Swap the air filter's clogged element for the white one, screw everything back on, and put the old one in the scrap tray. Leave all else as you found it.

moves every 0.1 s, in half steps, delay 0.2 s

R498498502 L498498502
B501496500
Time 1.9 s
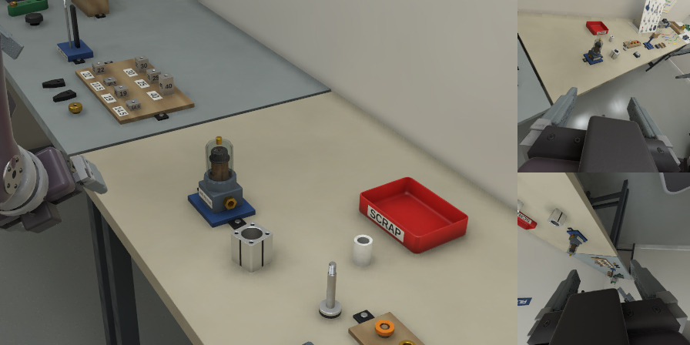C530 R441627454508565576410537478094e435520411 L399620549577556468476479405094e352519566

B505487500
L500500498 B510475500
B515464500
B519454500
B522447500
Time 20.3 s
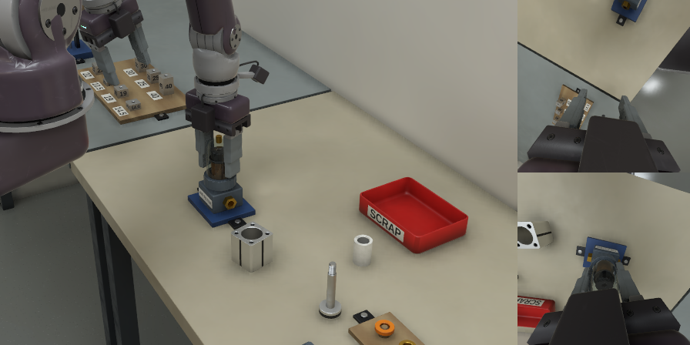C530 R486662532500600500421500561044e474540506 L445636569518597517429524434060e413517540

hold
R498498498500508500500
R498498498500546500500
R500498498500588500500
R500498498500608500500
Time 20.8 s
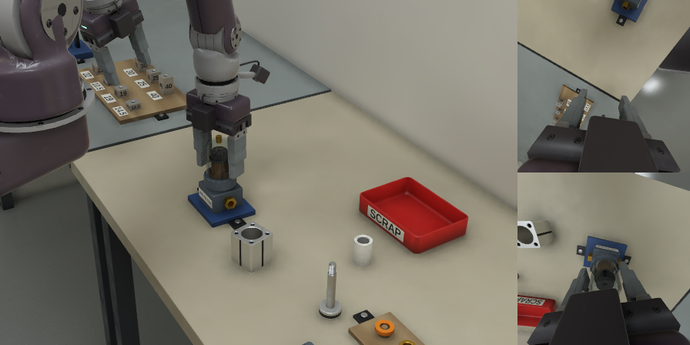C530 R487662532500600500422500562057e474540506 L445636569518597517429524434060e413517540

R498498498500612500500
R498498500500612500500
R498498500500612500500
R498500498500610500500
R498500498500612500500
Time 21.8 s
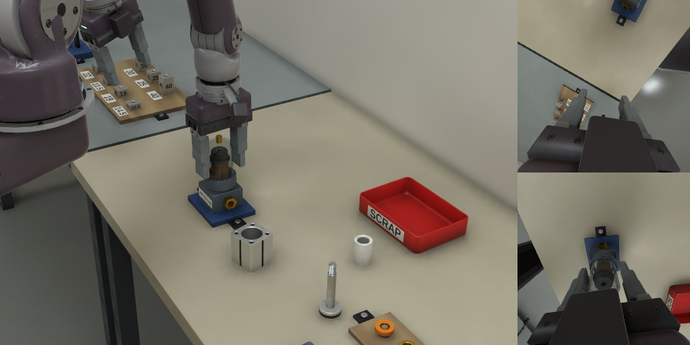C530 R487662532500600500589500546057e474541506 L445636569518597517429524434060e413517540

R498498498500612500500
R498498498500612500500
R500498498500610500500
R500498498500610500500
R498498498500612500500
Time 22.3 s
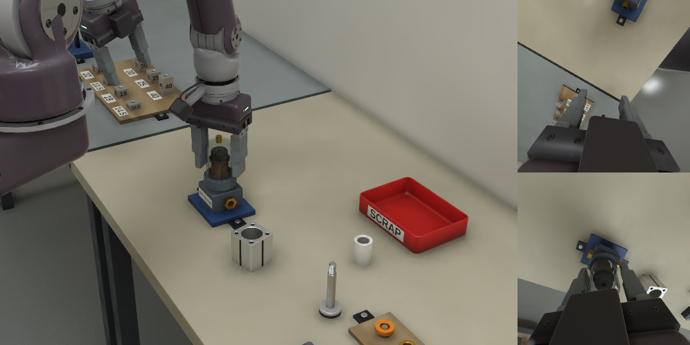C530 R486662532500600500585500447057e474541506 L445636569518597517429524434060e413517540

R498498498500612500500
R498498498500610500500
R498498498500610498500
R500498500500610498500
R500498500502612500500
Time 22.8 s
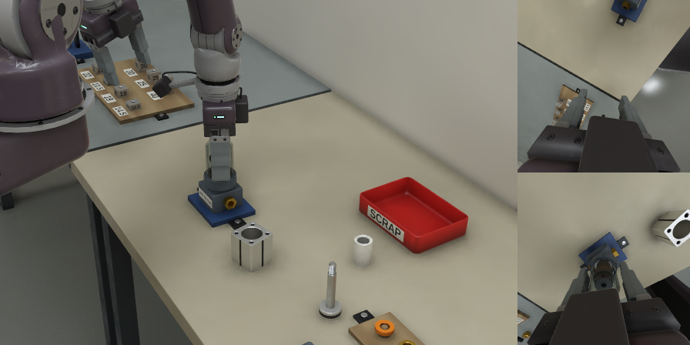C530 R487662532500600499496499400057e474541506 L445636569518597517429524434060e413517540

R498498498502612500500
R498498498500610500500
R498498498500602500500
R500498498500564500500
R500498500500524500500
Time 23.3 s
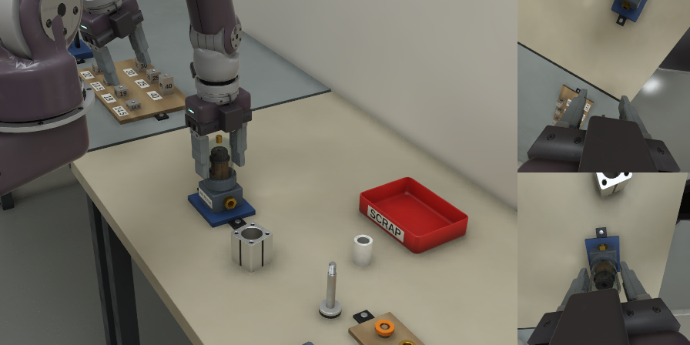C530 R487662532500600500412500453057e474541506 L445636569518597517429524434060e413517540

hold
R498498498500500498460
R498498498500500498460
R500498498500498500460
R500498498502498500490
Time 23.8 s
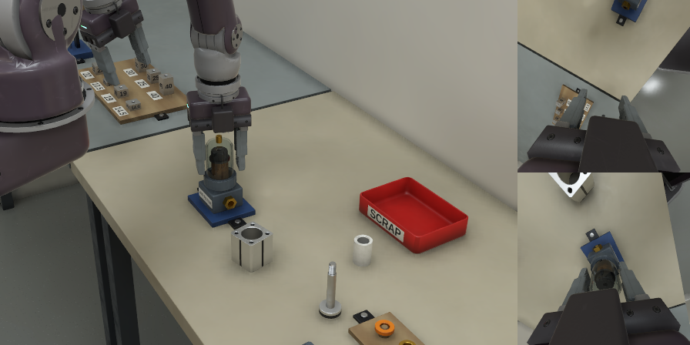C530 R486662532500600499402500481045e473541506 L445636569518597517429524434060e413517540

R500498498500492500490
R500498498500454500490
R500498498502412500500
R500498498500392500500
R500498498500388500500
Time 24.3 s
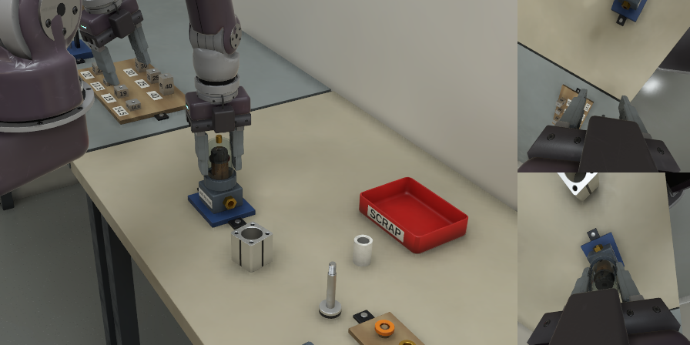C530 R486662532500600499406500466045e473541506 L445636569518597517429524434060e413517540

R500498498500390500500
R498498498500388500500
R498498498500390500500
R498498498500390500500
R499498496500388500500
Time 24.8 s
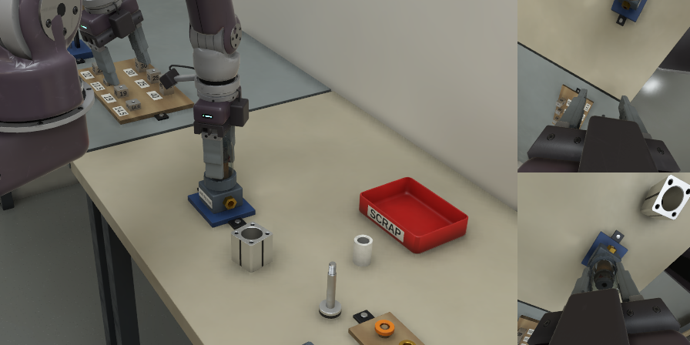C530 R487662532500600500480500402045e473541506 L445636569518597516429524434060e413517540

R499498496500388500500
R499498496500388500500
R499498496500390500500
R499498496500388500500
R501498496500388500500
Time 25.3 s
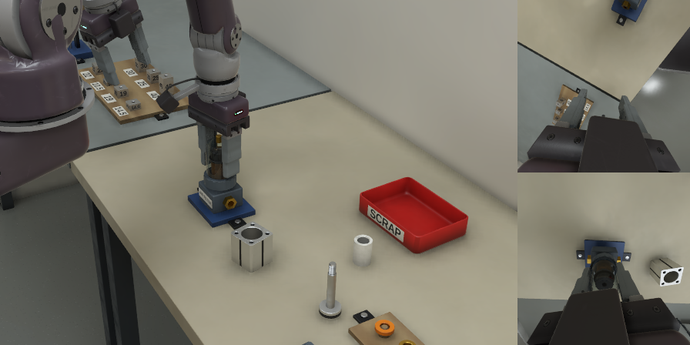C530 R486662532500600500575500433045e473541506 L445636570518597516429524434060e413517540

R501498496500388500500
R501498496500390498500
R501498496500390498500
R501498496500388498500
R501498496500390498500e505498507 Le500502500
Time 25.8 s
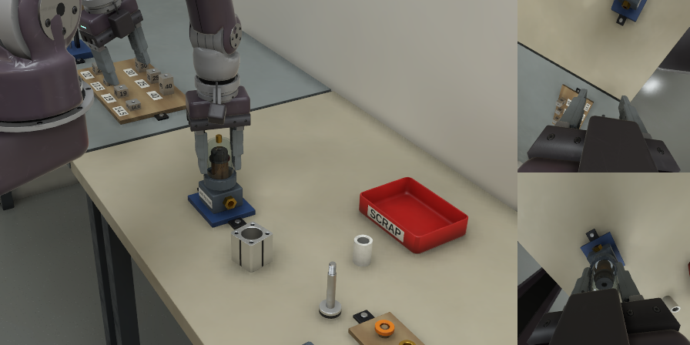C530 R486662532500600500595500531045e473541506 L445636569518597516429524434060e413517540

R503498496500388498500
R503498496500388498500
R503498496500388498500
R503498496500388498500
R503498496500388498500
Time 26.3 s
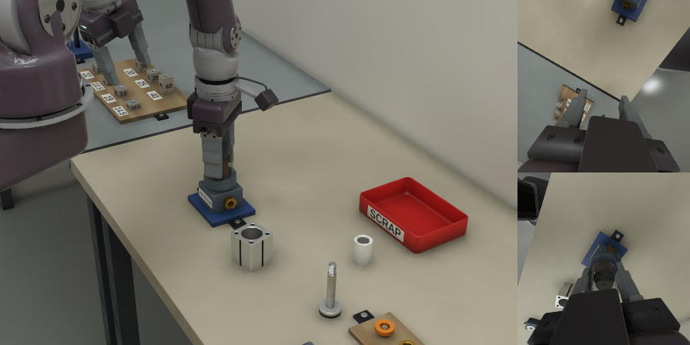C530 R486662532500600500521500598045e474540506 L445636569518597516429525434060e413517539

R503498496500388498500
R502498498500396498500
R502498498500436498500
hold
hold
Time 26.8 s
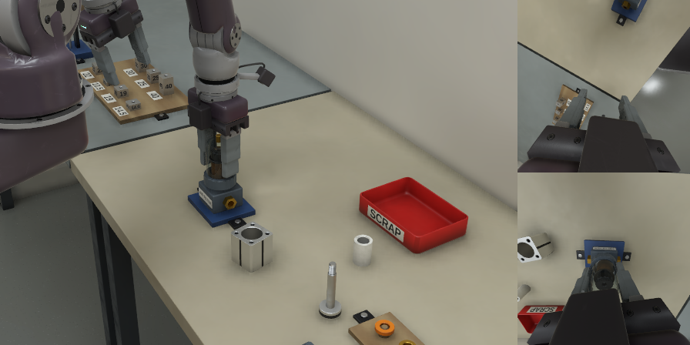C530 R486662532500600499427500569045e474540506 L445636569518597516429524434060e413517539

hold
R502498498502500500513
hold
hold
hold
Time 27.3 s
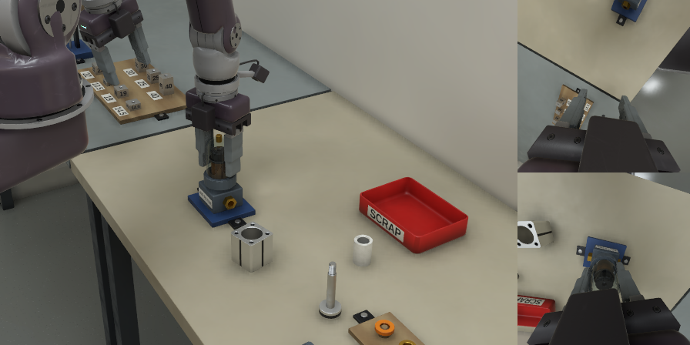C530 R486661532500600500420500561057e474540506 L445636569518597516429524434060e413517539

R498498498500524498500
R498498498500566498500
R498498498500594500500
R498500498500604500500
R498500498500606500500
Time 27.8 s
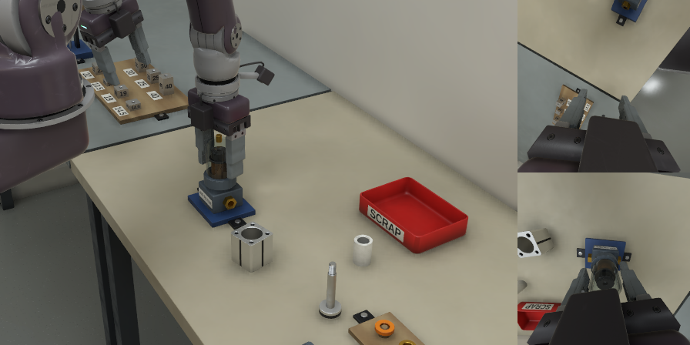C530 R487661532500600500436500577058e474540506 L445636569518597517429524434060e413517539

R498498500500606500500
R500498500500604500500
R500498498500604500500
R498498498500604500500
R498498498500604500500
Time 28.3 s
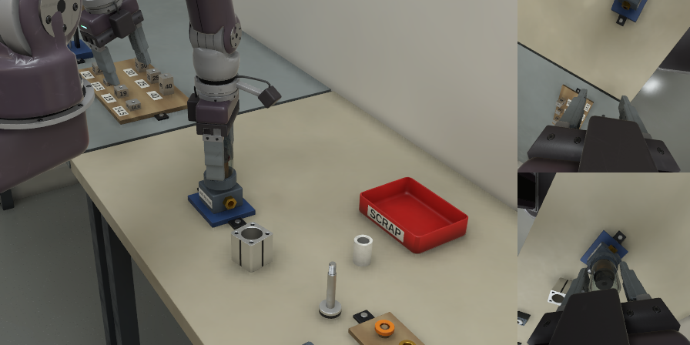C530 R487662532500600500528500596058e474540506 L445636569518597517429524434060e413517539

R498498500502604500500
R500498500502606500500
R500498498500606500500
R498498498500604500500
R498498498500604500500
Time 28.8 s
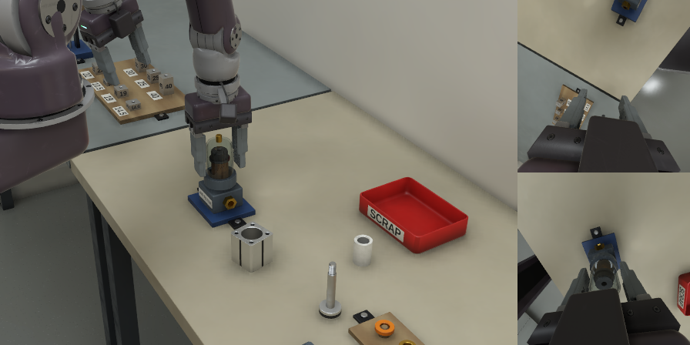C530 R487662532500600500595500530058e474540506 L445636569518597517429524434060e413517539

R498498498500604500500
R498498498500580500500
R498498498500538500500
R500498498500510500500
hold
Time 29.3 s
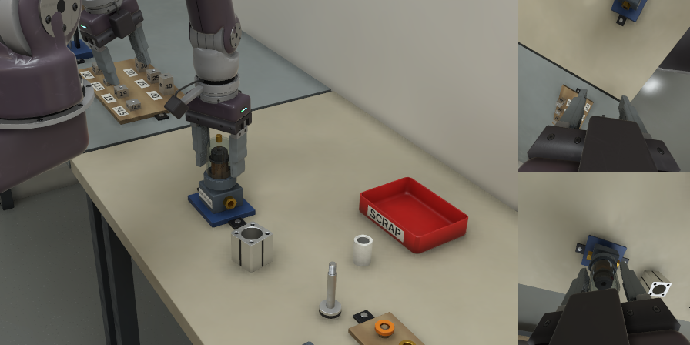C530 R487662532501600500582499442058e473540506 L445636569518597517429524434060e413517539

R498498498500500500460
R498498498500498500460
R501498496500498500460
R501498496500500500490
R501498496500476500490
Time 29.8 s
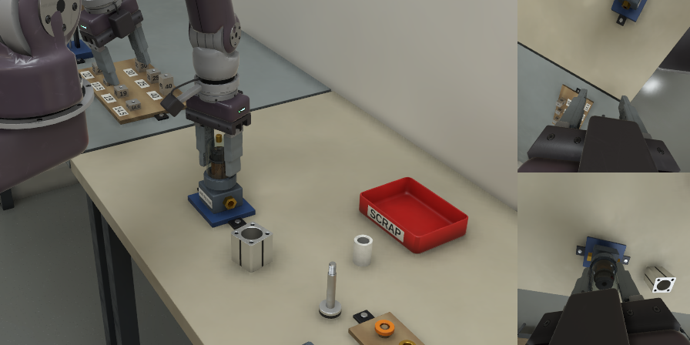C530 R486662532500600500579499439044e473540506 L445636570518597516429524434060e413517539

R501498496500434500490
R501498496500402500500
R501498496500392500500
R501498496500394500500
R501498496500392500500
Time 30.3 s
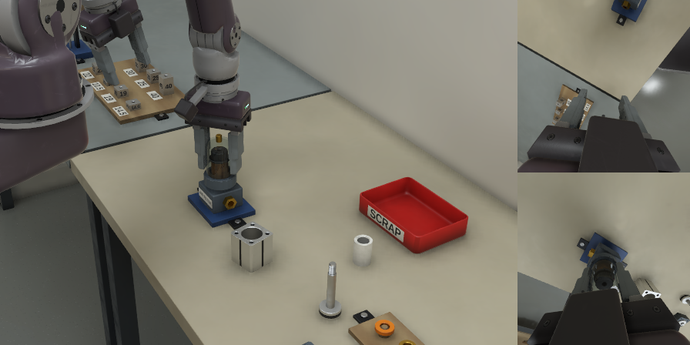C530 R486661532500600500597499477044e473540506 L445636570518597516429524434060e413517539

R501498496500390500500
R501498496500390500500
R501498496500394500500
R501498496500392500500
R501498496500390500500
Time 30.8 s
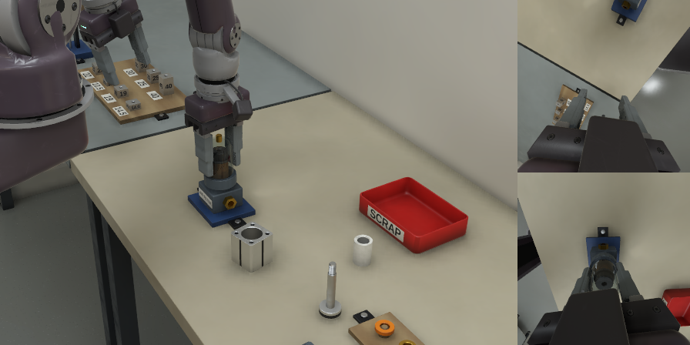C530 R486661532500600500572500569044e473540506 L445636569518597516429524434060e413517539

R501498496498392500500
R501498496500394500500
R501498496500392500500
R500496498498416498500
R500492498500460498500
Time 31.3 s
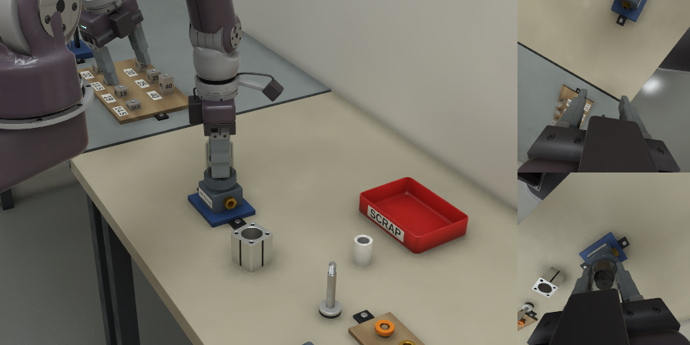C530 R486661532500600500481500598044e474540506 L445636569518597517429524434060e413517539

R501490496
hold
hold
hold
hold
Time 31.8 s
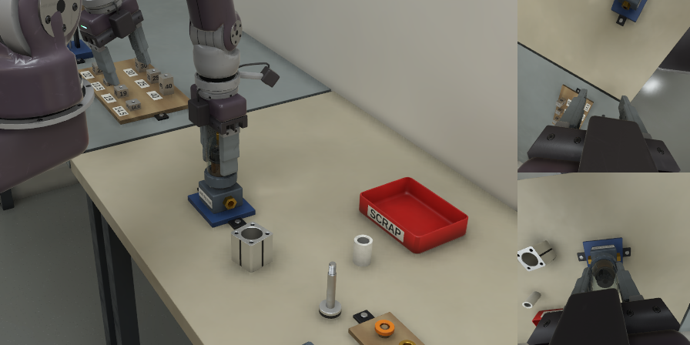C530 R487660531500600500445500584044e473539505 L445636569518597517429524434060e413517539

R498498500
hold
R498498500
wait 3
R498488500
R498476498
R498460498
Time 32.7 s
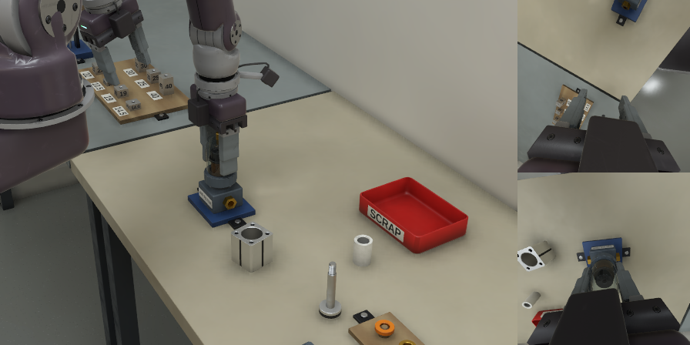C530 R486660532500600500445500584044e473539505 L445636569518597517429524434060e413517539

R498448498
R496442497
R498442498
R498452498498504500500
R500462500498512500500 L500498498500502500500
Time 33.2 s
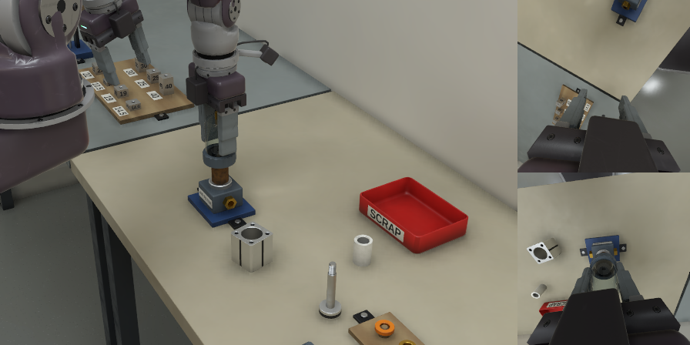C530 R486650532500600501445500584044e472530503 L445636569518597516429524434060e413517539

R500462498500534500500 L506500493500506502500
R503462496500556500500 L511500486499512504500
R514478491500572502500 L524502474501524504500
R528498483500582502500 L536504463503536507500
R546518477500590500500 L551508450502550511500
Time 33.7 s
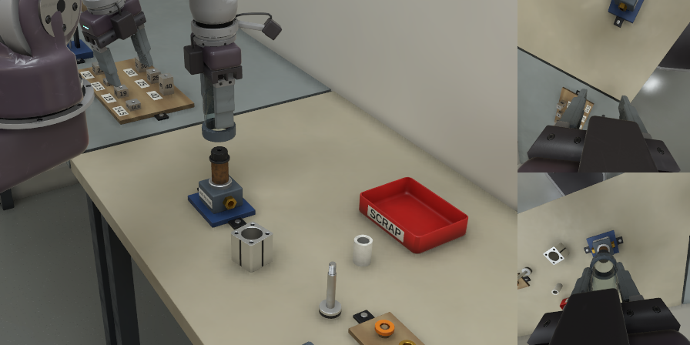C530 R487638532501600500468500595044e470521499 L446636568517597515426523437060e414517539

R557532471500596498500 L564510440501562515503
R561540470500598498500 L569512433499568514500
R563540470500600500500 L572510431499570512500
R562538468500600500500 L572512429499570512500
R562538468500602498500 L570514431499570512500
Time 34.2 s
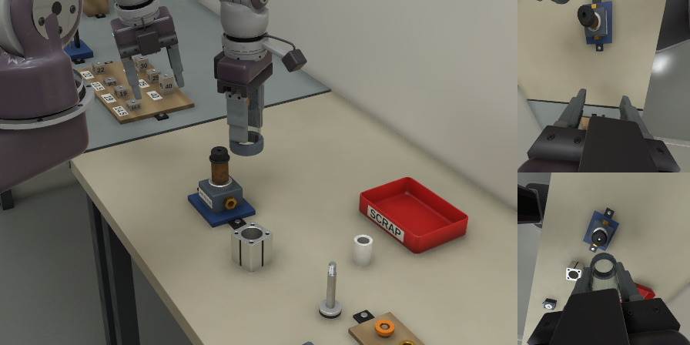C530 R499644526500600500551500586044e479526497 L461639555513599508403514480063e424521532

R561540470500602498500 L567516434499568512500
R561540470500602498500 L562520439498562510503
R561540472500602498500 L552520448498552508500
R557544473500600498500 L539518459499540506500
R541552480500594498500 L526512475497528504500
